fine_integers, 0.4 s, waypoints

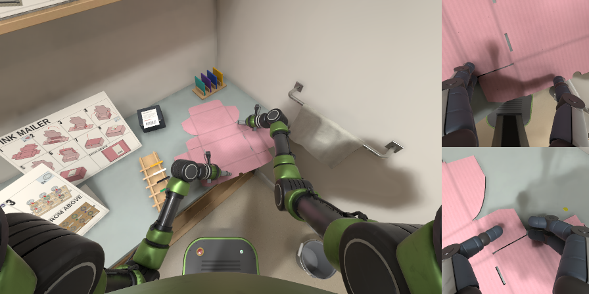R 740 -159 11, 54 6 -84, -2 -100 -8, 37, tips 0 -28 130, 12 27 131, -12 26 130. L 438 35 24, 34 -8 -94, -2 -100 7, 126, tips 0 75 145, 12 -74 147, -12 -73 147. Base. Head 0 58. Camera 100 0 800, 53 0 -85, 0 -100 0
74002,-15922,1110,-29437,648,-8538,3730,0,-2779,12952,1152,2695,13088,-1151,2628,13042,43798,3474,2444,30203,-96,5269,12610,0,7515,14545,1151,-7406,14654,-1152,-7329,14668,0,0,0,-9,10115

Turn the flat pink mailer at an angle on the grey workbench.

70221,-17315,570,-29413,686,-8461,3946,0,-2737,12880,1152,2684,13096,-1151,3143,13313,46149,6974,2211,30088,-144,5269,12610,0,7519,14542,1152,-7410,14652,-1152,-6902,14831,-11,4,1,-4,10115
